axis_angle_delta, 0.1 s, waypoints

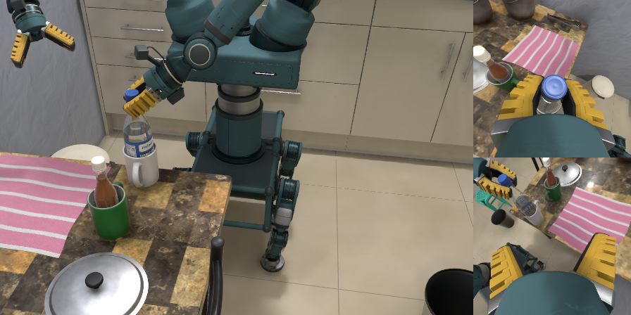R 438 -403 270, 52 52 -68, 62 -77 -11, 87. L 530 -170 221, 26 -77 -59, -95 -32 0, 25. Camera 1387 191 780, -78 -11 -62, -15 99 1

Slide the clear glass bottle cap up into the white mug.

right position: 0.0 0.0 0.0
left position: -0.1 0.1 -0.8; rotation: 0.88 0.47 0.06 0.1; gripper: 0.1
